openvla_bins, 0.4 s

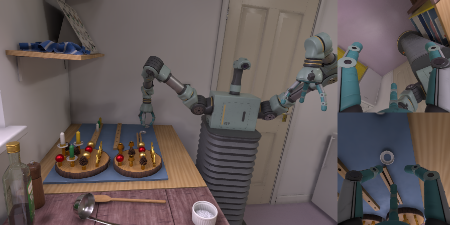R -161 78 1442, -8 96 26, 77 23 -59, 56, tips 0 -36 146, 31 18 147, -31 18 147. L 571 -41 880, -8 96 27, -100 -8 -1, 142, tips 0 82 147, 71 -41 147, -71 -41 147. Base. Camera 568, 8 -96 -27

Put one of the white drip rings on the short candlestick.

124 146 137 129 121 125 101 128 128 128 128 128 128 128 128 128 128 128 128 128 128 128 255 128 128 128 128 128 128 128 128 128 128 128 128
